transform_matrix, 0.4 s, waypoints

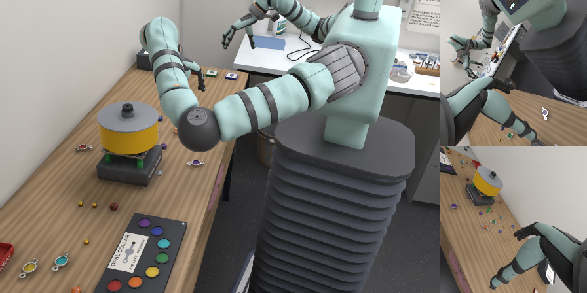R 400 -238 300, -1 0 -100, 87 50 0, 81, tips 13 -10 103, 18 89 104, 3 90 105. L 401 163 299, 0 0 -100, 34 94 0, 81, tips 13 10 103, 18 -89 104, 3 -90 105. Base. Camera -19 1084 822, 27 -78 -57, -92 -37 7
right matrix: -0.500 0.866 -0.006 0.400 0.866 0.500 0.001 -0.238 0.004 -0.005 -1.000 0.300; gripper: 0.081; thumb: 0.013 -0.010 0.103; index: 0.018 0.089 0.104; middle: 0.003 0.090 0.105
left matrix: -0.941 0.338 -0.002 0.401 0.338 0.941 0.003 0.163 0.003 0.002 -1.000 0.299; gripper: 0.081; thumb: 0.013 0.010 0.103; index: 0.018 -0.089 0.104; middle: 0.003 -0.090 0.105
base: 0.000 0.000 0.000

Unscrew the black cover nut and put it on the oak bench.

right matrix: -0.500 0.866 -0.003 0.398 0.866 0.500 -0.001 -0.238 0.001 -0.003 -1.000 0.301
left matrix: -0.941 0.338 0.001 0.399 0.338 0.941 0.003 0.164 0.000 0.003 -1.000 0.300
base: 0.084 0.002 0.159
